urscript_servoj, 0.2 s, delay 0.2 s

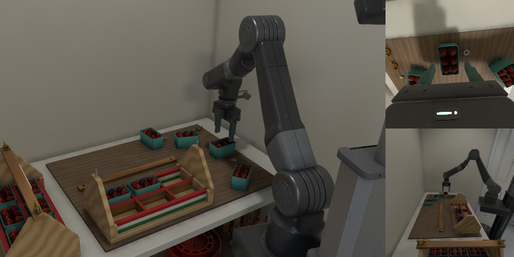R joints -5 48 74 0 58 77, 628 -17 103, 0 0 -100, -95 -30 0, 73. Torso joints 455. Base. Camera -676 552 834, 85 -29 -45, -29 -95 5
servoj([-0.0832, 0.8345, 1.2971, 0.0054, 1.0087, 1.3428])
rq_move(87)
set_torso([0.455])
set_base([0.000, 0.000, 0.0000])

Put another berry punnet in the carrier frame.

servoj([-0.0862, 0.8414, 1.2979, 0.0055, 1.0012, 1.3458])
set_base([0.000, 0.000, 0.0001])
